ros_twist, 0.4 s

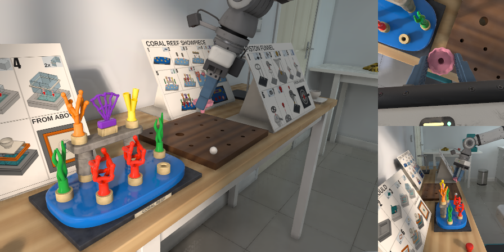R 509 19 1011, 32 14 -94, 43 -90 1, 46. Base. Camera 164 491 1161, 60 -73 -34, -77 -64 4

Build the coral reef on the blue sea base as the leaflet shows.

twist: {linear: {x: 0.009, y: 0.216, z: -0.091}, angular: {x: 0.01, y: 0.01, z: -0.02}}
gripper: {position: 0.036}
cmd_vel: {linear: {x: 0.000, y: 0.000}, angular: {z: 0.000}}
